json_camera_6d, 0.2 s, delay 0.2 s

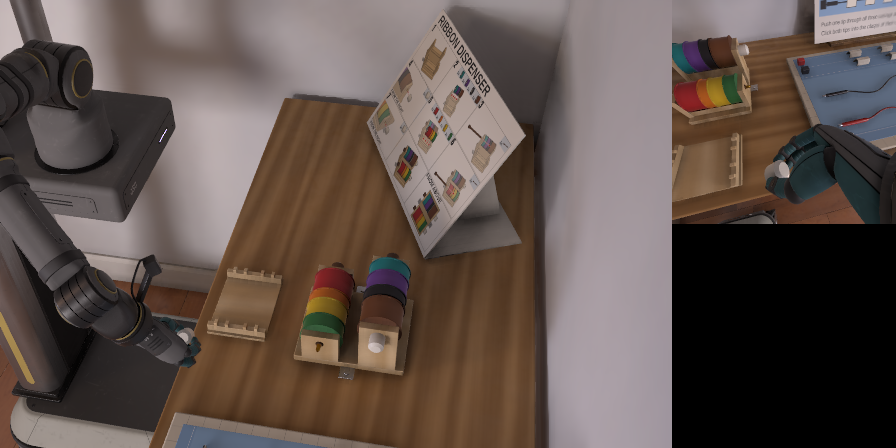R -231 172 1175, 10 1 100, 61 79 -7, 16, tips 12 24 104, 19 53 105, 3 53 105. Base. Camera 1024, 0 -71 -70
{"arm": {"position": [-0.231, 0.172, 1.175], "rotation": [0.786, -0.615, -0.072, 0.611, 0.789, -0.066], "gripper": 0.016, "thumb": [0.012, 0.024, 0.104], "index": [0.019, 0.053, 0.105], "middle": [0.003, 0.053, 0.105]}, "base": [0.000, 0.000, 0.000]}

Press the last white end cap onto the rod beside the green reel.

{"arm": {"position": [-0.232, 0.172, 1.175], "rotation": [0.786, -0.614, -0.071, 0.611, 0.789, -0.067], "gripper": 0.001, "thumb": [0.014, 0.039, 0.100], "index": [0.017, 0.043, 0.102], "middle": [0.003, 0.047, 0.103]}, "base": [0.028, -0.004, 0.000]}
